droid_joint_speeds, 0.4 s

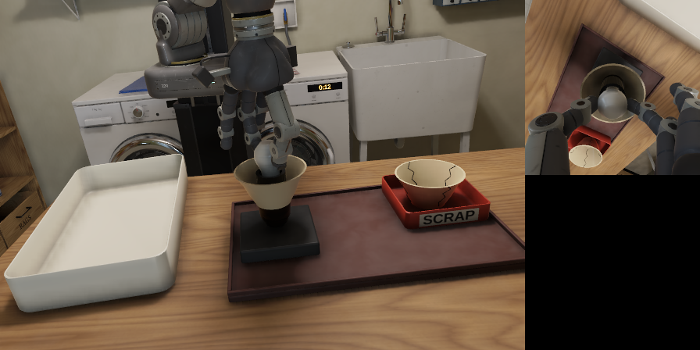R joints -61 51 -53 77 17 84 121, 620 324 181, 0 0 -100, -77 -64 0, 40, tips 0 -33 175, 30 96 176, 0 30 177, -30 102 174. Torso joints 789. Camera 1251 458 440, -88 -21 -42, -17 98 -11

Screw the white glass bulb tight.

[-0.16, 0.20, -0.38, 0.00, 0.26, 0.21, 1.35, 0.84, 0.000, 0.000, 0.000, 0.000, 0.000, 0.000, 0.000, 0.000, 0.000, 0.000, 0.000, 0.000, 0.000]
